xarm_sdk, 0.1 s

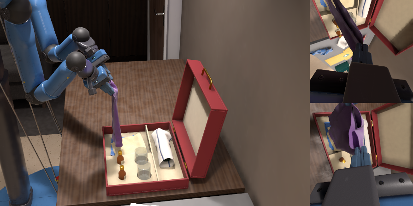R 416 -325 352, 55 30 -78, 82 -1 58, 2. L 417 -215 351, 49 -52 -70, 82 -1 57, 2. Base. Camera 366 -1736 1172, 14 84 -53, 99 -16 1
right.set_servo_cartesian([415.6, -325.0, 351.7, 143.4, -14.5, 99.8])
right.set_gripper_position(19)
left.set_servo_cartesian([417.1, -215.2, 350.8, 140.8, 24.8, 70.5])
left.set_gripper_position(18)
base.move(0.0, 0.0, 0.0)

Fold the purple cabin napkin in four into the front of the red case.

right.set_servo_cartesian([424.2, -302.5, 351.9, 143.4, -14.5, 100.1])
right.set_gripper_position(0)
left.set_servo_cartesian([426.1, -192.6, 350.4, 141.0, 24.5, 70.9])
left.set_gripper_position(0)
base.move(-0.1, 0.0, 0.0)
